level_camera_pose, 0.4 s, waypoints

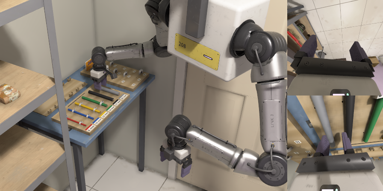R -208 1043 1599, 0 100 0, -47 0 -88, 37. L 132 971 960, 0 100 0, 66 0 -75, 94. Base. Camera 1903, 1 57 82, 100 -2 0
R448761650500600500453500412037 L533743490500600500566500425094 B500500500

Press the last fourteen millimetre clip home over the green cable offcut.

R444761689500600501453500412037
